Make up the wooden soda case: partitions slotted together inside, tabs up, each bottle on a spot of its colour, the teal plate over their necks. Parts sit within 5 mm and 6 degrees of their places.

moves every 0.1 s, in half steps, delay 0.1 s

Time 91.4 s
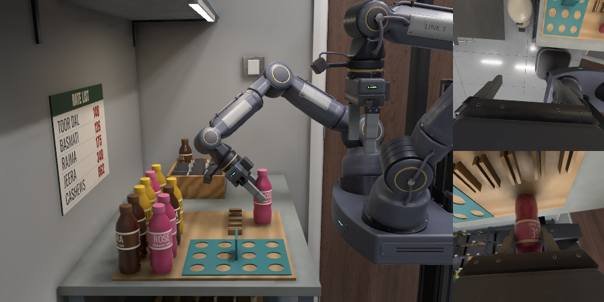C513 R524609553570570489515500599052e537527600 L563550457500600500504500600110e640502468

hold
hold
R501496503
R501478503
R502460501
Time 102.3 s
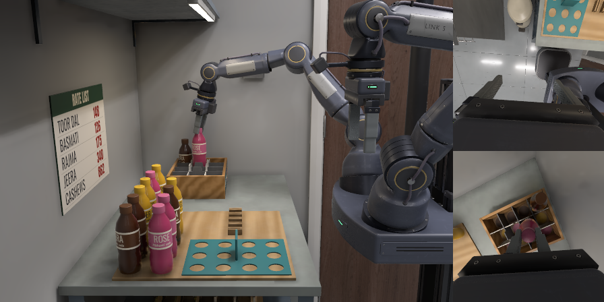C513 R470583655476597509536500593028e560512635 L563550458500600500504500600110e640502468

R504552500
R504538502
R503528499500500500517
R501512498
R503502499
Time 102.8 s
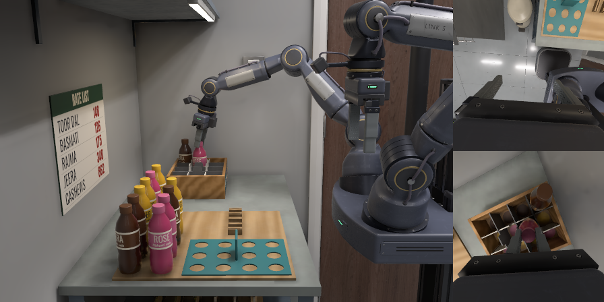C513 R470593655476597509536500593028e558514636 L563550458500600500504500600110e640502468

hold
hold
hold
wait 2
R503474499
R501452494
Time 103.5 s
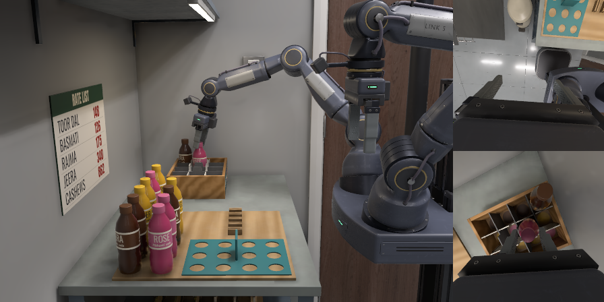C513 R470591656476597509536500593045e558513636 L563550458500600500504500600110e640502468

R499440479
R499446462500498500500
R497462434500494500500
R494480408502488501500
R493492392502482501500
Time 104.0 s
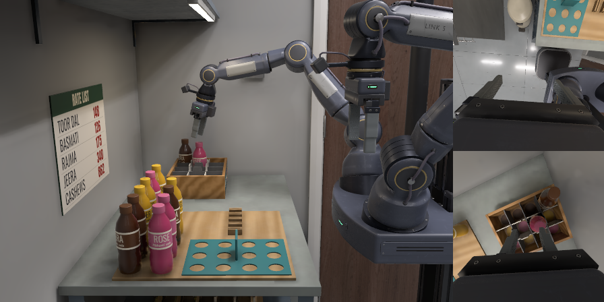C513 R469580642475596508532500595045e560509630 L563550458500600500504500600110e640502468

R491494386501478503500
R491496382499474502500
R491496382501474503500
R493496383501474503500
R493496383498474504500
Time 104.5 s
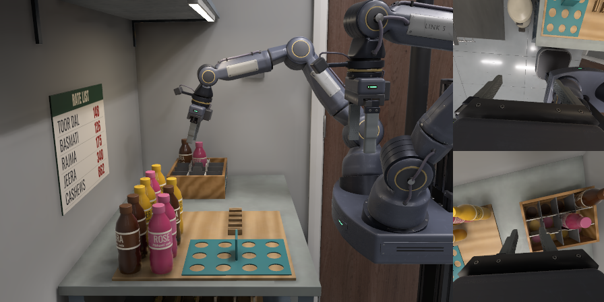C513 R466579613472596504511499599045e558507621 L563550457500600500504500600110e640502468

R493496383498474504500
R491496382498474504500
R491496382500474504500e476514463
R490496384500474504500e474516463
R492494385498474504500
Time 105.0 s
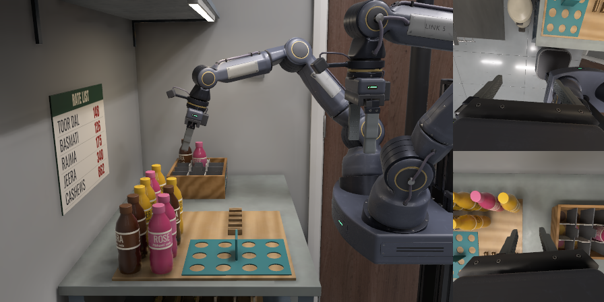C513 R463579582469595497488500599045e553509612 L563550457500600500504500600110e640502468

R492494385499474502500
R493496383499474502500
R491496382498474504500
R492496385498476504500
R493498387498480504500
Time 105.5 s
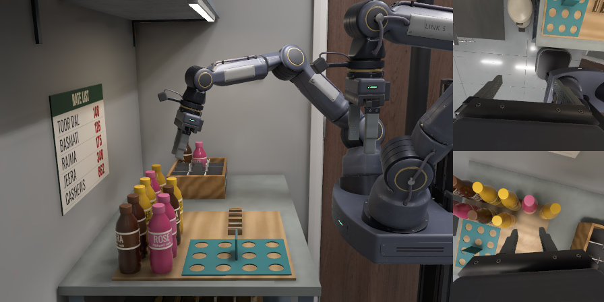C513 R460578552469594489466500594045e546516598 L563550457500600500504500600110e640502468

R494506408499488502500
R496516427499492502500
R497526456
R501530480
R503520495
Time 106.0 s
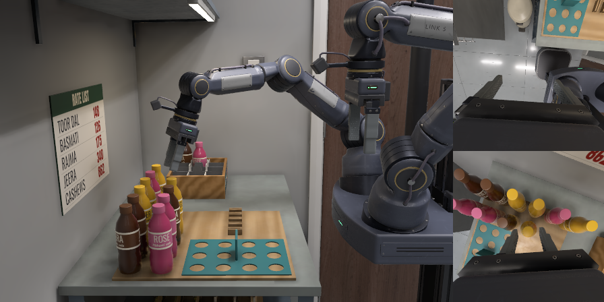C513 R458583535469594487460500592045e542522587 L563550457500600500504500600110e640502468

R502506501
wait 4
R502498505
hold
hold
hold
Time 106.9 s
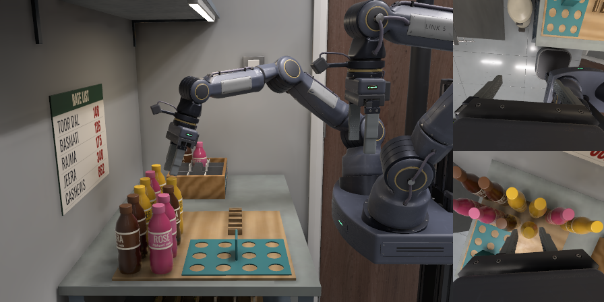C513 R458584536469594486460500592045e542522587 L563550457500600500504500600110e640502468

R504518502
R504534502
R503542504
R501534503
R503522504
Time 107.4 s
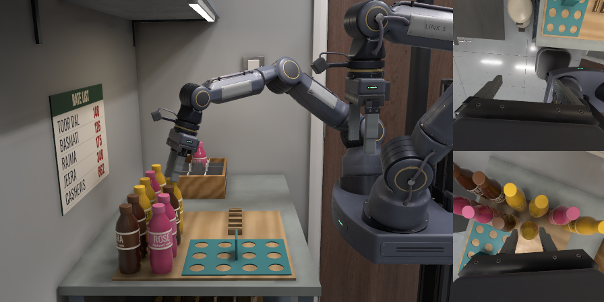C513 R458591536469594486460500592045e541524587 L563550457500600500504500600110e640502468

hold
hold
R501498503498500499479
hold
hold
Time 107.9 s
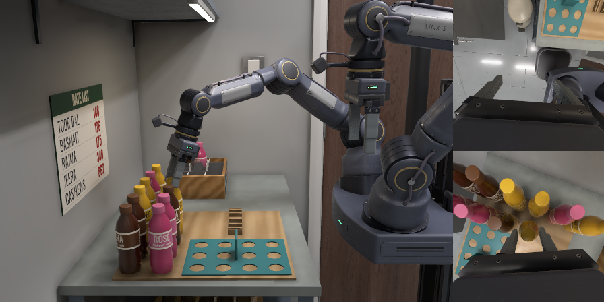C513 R458593536469594486460500592045e540524588 L563550457500600500504500600110e640502468

hold
hold
hold
hold
R502498501500500500494
hold
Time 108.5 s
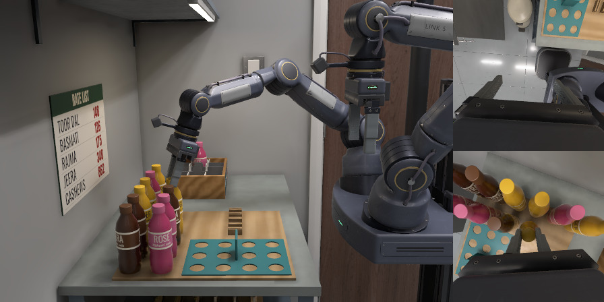C513 R458593536469594486460500592028e540524588 L563550457500600500504500600110e640502468

hold
hold
R503476504500500500490
R505456509
R507440521499502502500
R511444541
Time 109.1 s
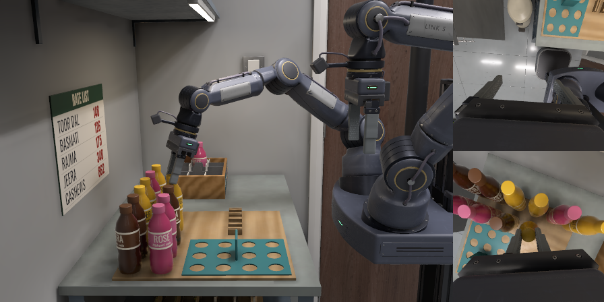C513 R459588537469594487460500592028e542522589 L563550457500600500504500600110e640502468

R516452572499508502500
R523462598500512500500
R526466615500520500500
R527466618500524500500
R527466618500526500500
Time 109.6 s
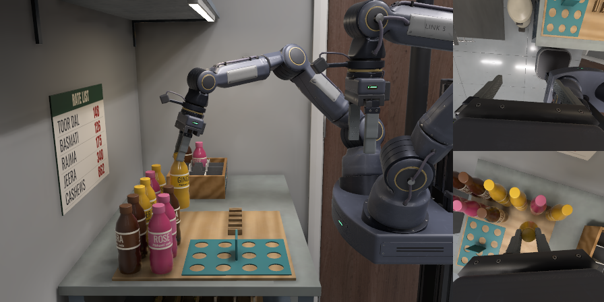C513 R463577558467594490470500595028e551510604 L563550457500600500504500600110e640502468

R528468616500528500500
R528468616500528500500e544472555
R527468618500526500500
R526466615500526500500
R527466618500528500500
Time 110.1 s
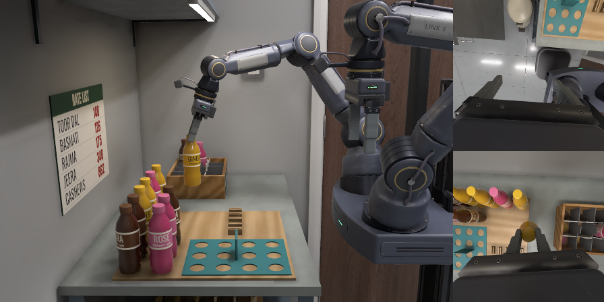C513 R470570588466594497493500600028e564502617 L563550457500600500504500600110e640502468

R528466616500528500500
R528468616501526498500
R526468615500526500500
R525468617500526500500
R528468616502528501500
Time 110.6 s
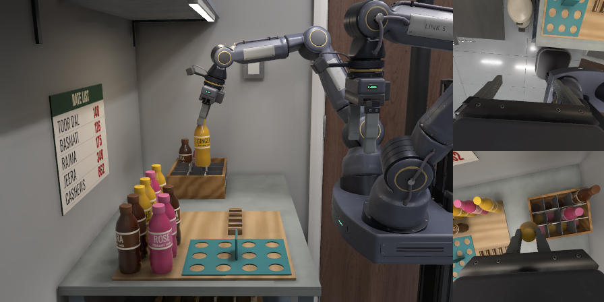C513 R477562617467594505517501598028e574498625 L563550458500600500504500600110e640502468

R528466616502528501500
R528468614500524500500
R526472611500520500500
R521486593500514500500
R517502575502510501500
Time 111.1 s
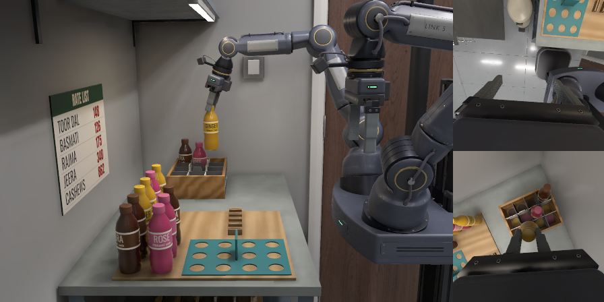C513 R483555646469594512538500593028e579498630 L563550458500600500504500600110e640502468

R512534544
R509556527
R506558510
R505544504
R504524502
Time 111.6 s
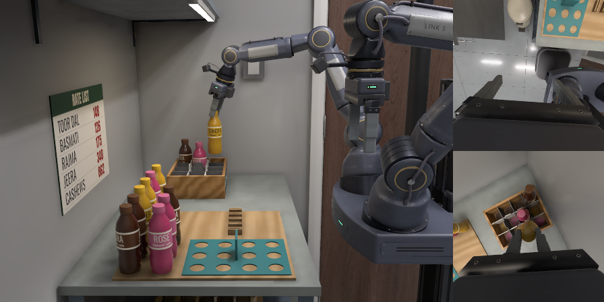C513 R485566655469594514540500592028e579499632 L563550458500600500504500600110e640502468

hold
hold
hold
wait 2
R502496496
hold
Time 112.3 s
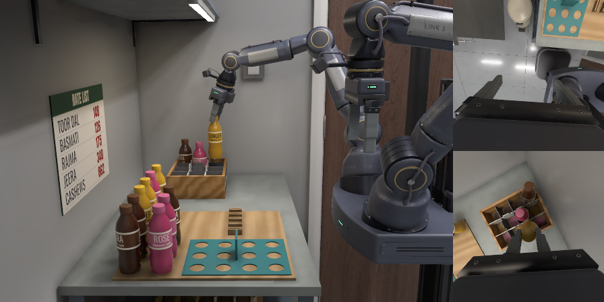C513 R485568655469594514540500592028e579499633 L563550458500600500504500600110e640502468

hold
hold
R505512498
R506528496
R505542498
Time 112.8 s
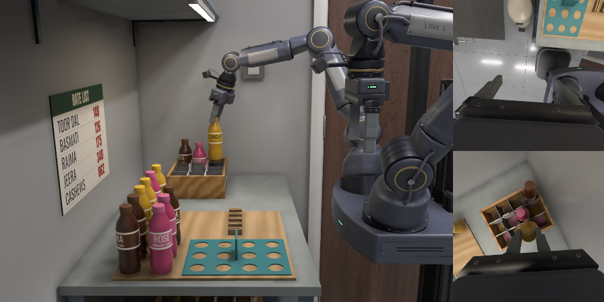C513 R485571655469594514540500592028e579499633 L563550458500600500504500600110e640502468

R503546499
R503556499
R503562499
R504560500
R504554500
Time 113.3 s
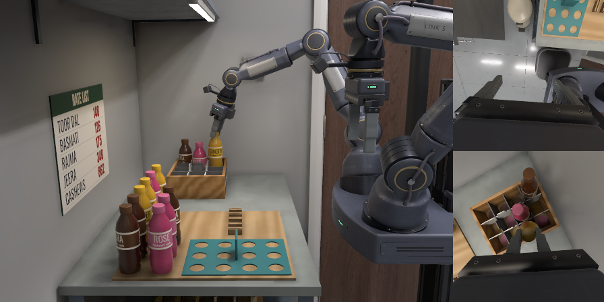C513 R485586655469594514540500592028e575501634 L563550458500600500504500600110e640502468

R503540499
R502528501500500500517
hold
R503502499
R503498499
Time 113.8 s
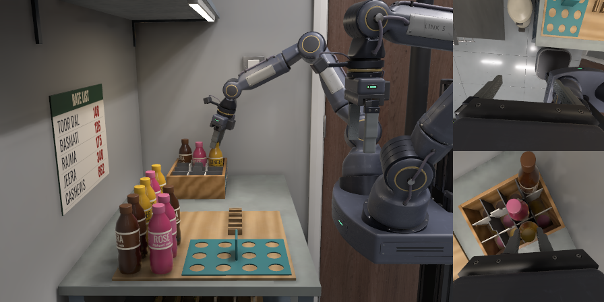C513 R485593655469594514540500592045e573503634 L563550458500600500504500600110e640502468

hold
hold
hold
R503474499
R501450494
R498440477499498502500
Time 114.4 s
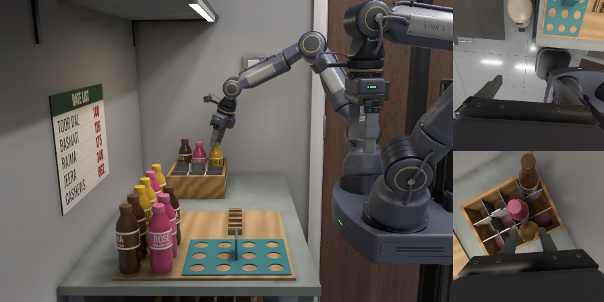C513 R485588654469594514540500592045e574502634 L563550458500600500504500600110e640502468

R494448457
R487464427499492502500
R481482402501484503500
R479494385503476504500
R480496378502470505500
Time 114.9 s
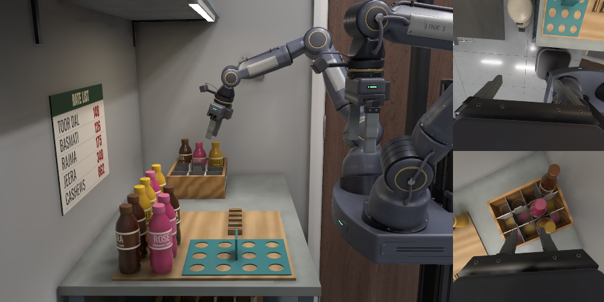C513 R481580635466593511531500595045e575499628 L563550458500600500504500600110e640502468

R480496378502468505500
R479494380501468507500
R478494382501468507500
R479496380499466506500
R478496378499468506500
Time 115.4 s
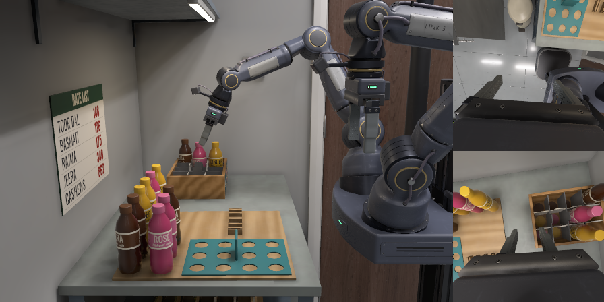C513 R475580604459591501502500600045e570499622 L563550457500600500504500600110e640502468

R479496380499468506500e467512477
R479494380499468506500
R480494383496468507500
R479494380496468507500
R480494378498468508500
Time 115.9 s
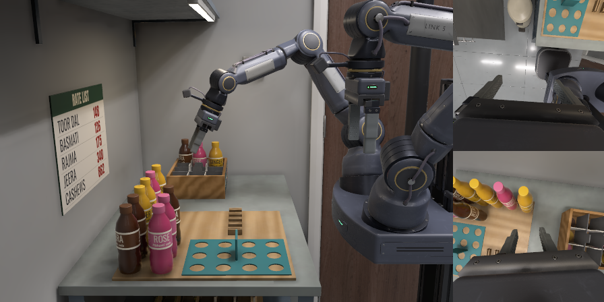C513 R469579573456589488474500596045e561503614 L563550457500600500504500600110e640502468

R479496380499470506500
R480496381497470505500
R480496383496476505500
R480494383498484504500
R480494381
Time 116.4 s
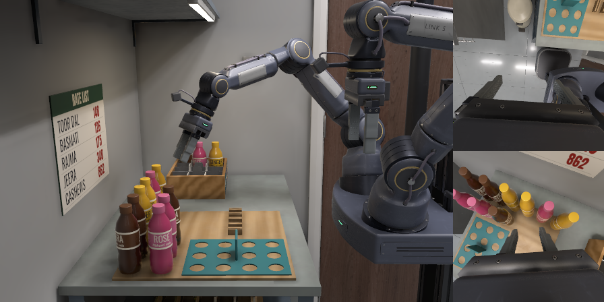C513 R462578542457587477453500588045e550511601 L563550457500600500504500600110e640502468

R480496386499498502500
R482506404
R486516429
R493526456
R497530479
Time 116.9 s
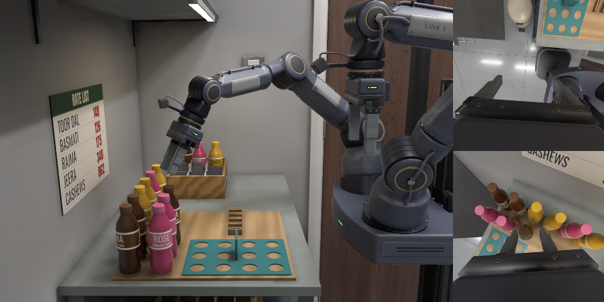C513 R458581520457587476452500588045e544521583 L563550457500600500504500600110e640502468

R500520496
hold
hold
R504498502
R504502502
R504516500
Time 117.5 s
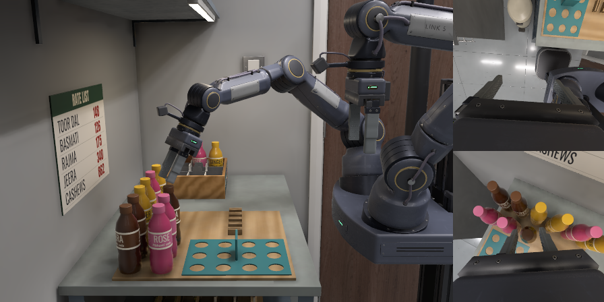C513 R458584519456587476452500588045e543522582 L563550457500600500504500600110e640502468

R504532497
R504540497
R503536499
R503520504
R503506504
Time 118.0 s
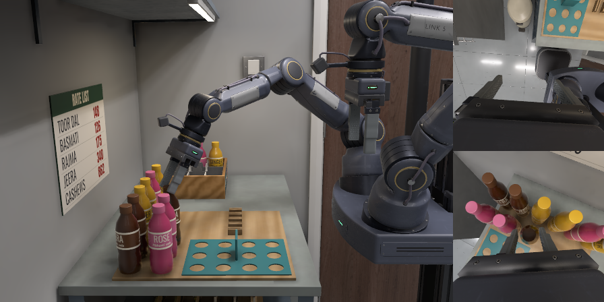C513 R458592518456587476452500588045e542524581 L563550457500600500504500600110e640502468

hold
R504498502500500500479
hold
hold
hold
hold
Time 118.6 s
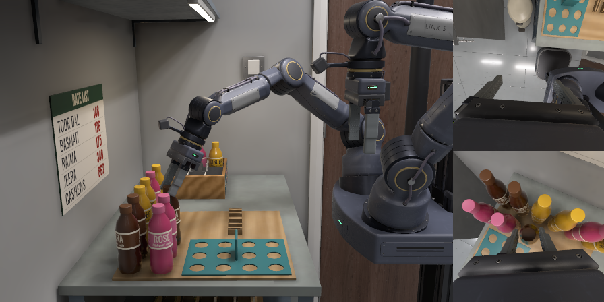C513 R458592518456587476452500588028e542524582 L563550457500600500504500600110e640502468

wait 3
R502498501500500500495
R501496503500500500490
R503480504
R503460508
R505444518
R507444537499502502500
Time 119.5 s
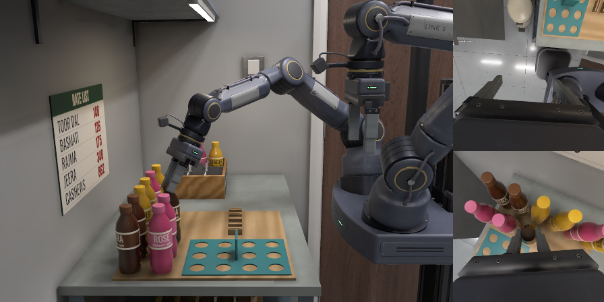C513 R458588519457587476452500588027e543521583 L563550457500600500504500600110e640502468

R510454565499504502500
R513464591500508500500e522458569
R513470609500514500500
R512470615500520500500
R511472613500522500500
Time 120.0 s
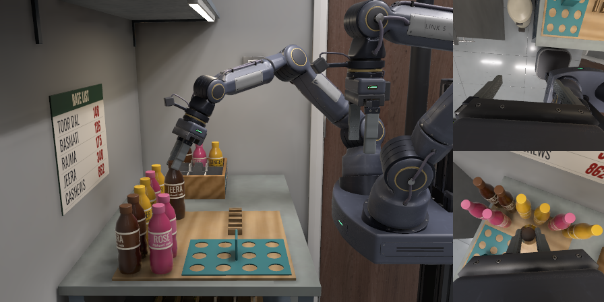C513 R461578539454587479459500591027e550511598 L563550457500600500504500600110e640502468

R508470615500522500500
R507472617500522500500
R505472616500524500500
R503472615500524500500
R500472614500524500500
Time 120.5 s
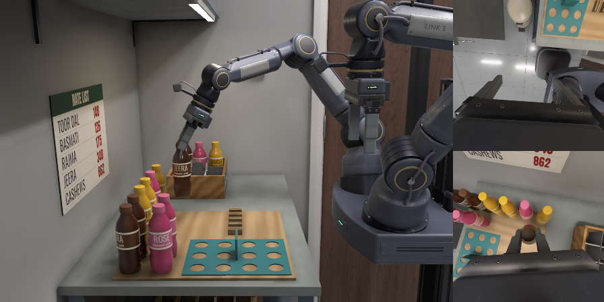C513 R462572568451587489478500598027e560503611 L563550457500600500504500600110e640502468

R498472617500524500500
R497472615500522500500
R495470614500522500500
R493470615500524500500
R489472613502524501500
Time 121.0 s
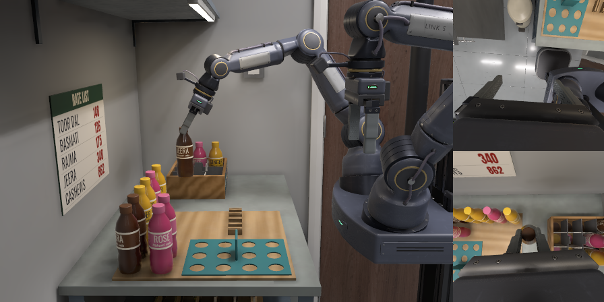C513 R461565597450587499498501600027e565501619 L563550457500600500504500600110e640502468

R488472615501524503500
R486472611499522502500
R485470613500524500500
R483474612500524500500
R481472611502522501500
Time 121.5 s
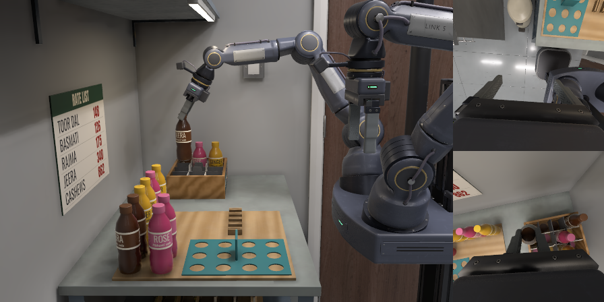C513 R458559626452587509519500598027e564504624 L563550458500600500504500600110e640502468

R479474610502518501500
R478476603502514501500
R481492584499510502500
R485512562499506502500
R492538539
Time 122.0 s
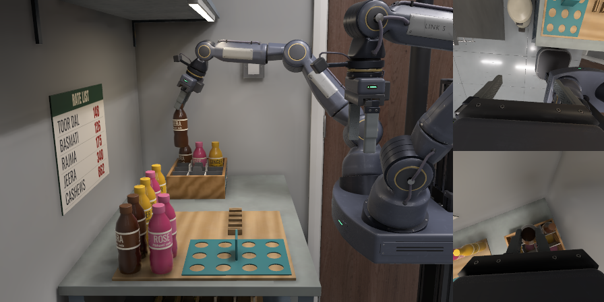C513 R452555651453587515532500595027e556511629 L563550458500600500504500600110e640502468

R497556525
R501556512
R503542504
R503520499
hold
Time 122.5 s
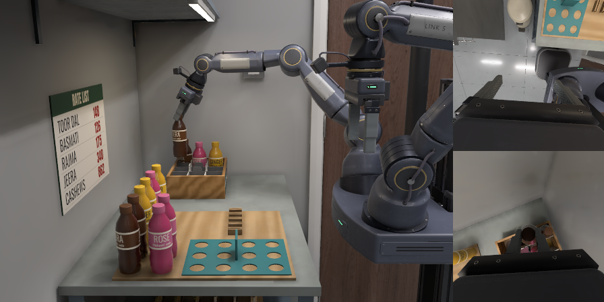C513 R451567656453587516533501595027e556513632 L563550458500600500504500600110e640502468

hold
hold
R513504500500502500500
R524514501
R521528502
